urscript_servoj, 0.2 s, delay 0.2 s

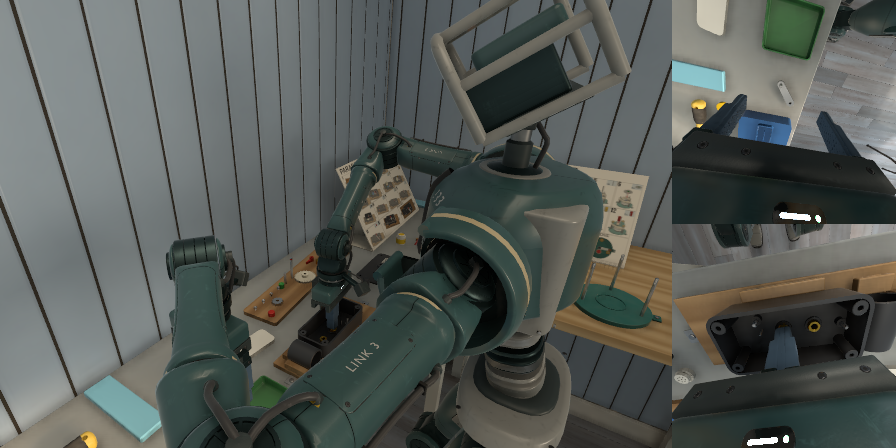R joints 98 5 -121 104 -89 59 -88, 345 21 892, -1 0 -100, -8 100 0, 0. L joints 123 88 -121 126 -87 91 -51, 327 366 1029, 0 0 -100, -100 -1 0, 99. Torso joints 446. Base. Camera -48 632 1494, 48 -76 -43, -84 -54 1
servoj([1.7066, 0.0829, -2.1059, 1.8144, -1.5469, 1.0286, -1.5404]) # right
rq_move(255) # right
servoj([2.1531, 1.5276, -2.1086, 2.2054, -1.5199, 1.5925, -0.8938]) # left
rq_move(26) # left
set_torso([0.446])
set_base([0.000, 0.000, 0.0000])

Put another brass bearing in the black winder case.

servoj([1.7114, 0.0855, -2.1019, 1.8193, -1.5437, 1.0323, -1.5388]) # right
servoj([2.1532, 1.5269, -2.1084, 2.2041, -1.5189, 1.5929, -0.8944]) # left
set_base([0.000, 0.000, 0.0001])
